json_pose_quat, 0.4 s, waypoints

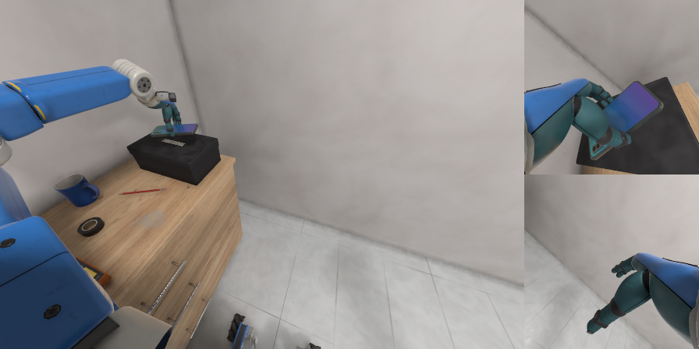R 454 -408 1140, 0 0 -100, 100 0 0, 96, tips 15 -12 123, 21 106 124, 4 106 125. L 629 530 1003, 1 0 -100, -92 -39 -1, 72, tips 16 -5 125, 21 -92 126, 4 -93 126. Base. Head 17 41. Camera 133 26 1311, 72 22 -66, 30 -96 0
{"right": {"position": [0.454, -0.408, 1.140], "rotation": [0.001, -0.707, -0.707, 0.000], "gripper": 0.096, "thumb": [0.015, -0.012, 0.123], "index": [0.021, 0.106, 0.124], "middle": [0.004, 0.106, 0.125]}, "left": {"position": [0.629, 0.530, 1.003], "rotation": [0.005, -0.834, 0.552, -0.004], "gripper": 0.072, "thumb": [0.016, -0.005, 0.125], "index": [0.021, -0.092, 0.126], "middle": [0.004, -0.093, 0.126]}, "base": [0.000, 0.000, 0.000], "head": [0.300, 0.719]}

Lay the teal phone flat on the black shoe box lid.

{"right": {"position": [0.454, -0.408, 1.139]}, "left": {"position": [0.644, 0.577, 0.973], "rotation": [0.007, -0.852, 0.524, -0.006], "gripper": 0.057, "thumb": [0.017, -0.026, 0.124], "index": [0.020, -0.076, 0.126], "middle": [0.004, -0.088, 0.126]}, "base": [0.000, 0.000, 0.001]}
